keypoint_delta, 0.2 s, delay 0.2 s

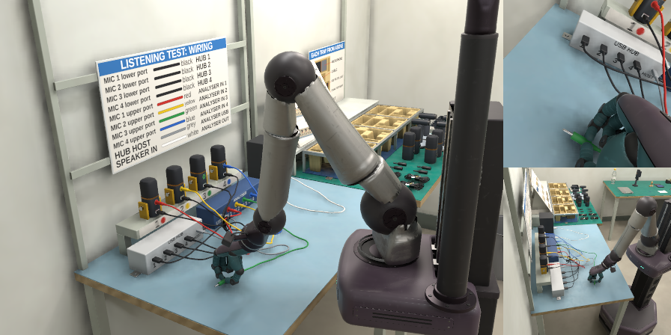R -97 723 1094, -12 99 -12, -70 0 71, 0, tips 18 37 105, 19 54 108, 7 44 66, -10 41 59, -21 39 54. Base. Camera 729, -2 35 94, 100 4 0

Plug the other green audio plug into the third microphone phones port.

R500473500t502515491i504484489m500500497r500500499l500501498 B500500500
